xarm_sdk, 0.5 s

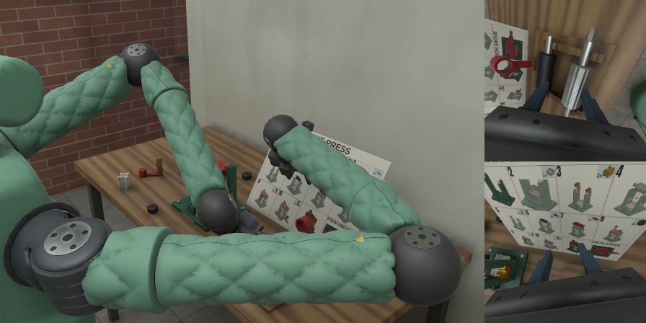R 737 -292 205, 58 6 -82, 9 -100 0, 50. L 501 -313 90, 53 -13 -84, -81 22 -54, 62. Base. Camera -270 -845 784, 73 54 -42, 60 -80 0
right.set_servo_cartesian([737.1, -292.0, 205.2, -179.9, -35.3, 5.2])
right.set_gripper_position(383)
left.set_servo_cartesian([500.9, -312.5, 90.2, -147.1, 0.4, -104.8])
left.set_gripper_position(476)
base.move(0.0, 0.0, 0.0)

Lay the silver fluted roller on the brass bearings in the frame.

right.set_servo_cartesian([737.2, -292.0, 205.0, -180.0, -35.3, 5.3])
left.set_servo_cartesian([500.8, -311.2, 49.3, -146.9, 0.2, -104.8])
base.move(-0.1, 0.0, 0.0)
